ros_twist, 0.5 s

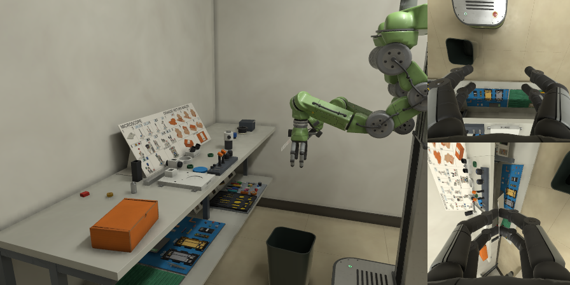R 456 -117 188, 77 13 -62, -61 -10 -78, 0, tips 19 -5 145, 18 5 145, -18 5 145, -18 -5 145. L 399 165 147, 0 0 -100, 0 100 0, 90, tips 18 53 147, 18 -53 146, -18 -53 147, -18 53 146. Base. Camera 214 1592 596, 37 -90 -25, -93 -37 -2

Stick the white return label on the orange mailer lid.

right_twist: {linear: {x: 0.000, y: 0.001, z: 0.000}, angular: {x: 0.00, y: 0.00, z: 0.00}}
right_gripper: {position: 0.000}
right_thumb: {thumb_x: 0.000, thumb_y: 0.000, thumb_z: 0.000}
right_index: {index_x: 0.000, index_y: 0.000, index_z: 0.000}
right_middle: {middle_x: 0.000, middle_y: 0.000, middle_z: 0.000}
right_ring: {ring_x: 0.000, ring_y: 0.000, ring_z: 0.000}
left_twist: {linear: {x: 0.000, y: 0.001, z: 0.000}, angular: {x: 0.00, y: 0.00, z: 0.00}}
left_gripper: {position: 0.090}
left_thumb: {thumb_x: 0.000, thumb_y: 0.000, thumb_z: 0.000}
left_index: {index_x: 0.000, index_y: 0.000, index_z: 0.000}
left_middle: {middle_x: 0.000, middle_y: 0.000, middle_z: 0.000}
left_ring: {ring_x: 0.000, ring_y: 0.000, ring_z: 0.000}
cmd_vel: {linear: {x: 0.146, y: 0.187}, angular: {z: 0.001}}
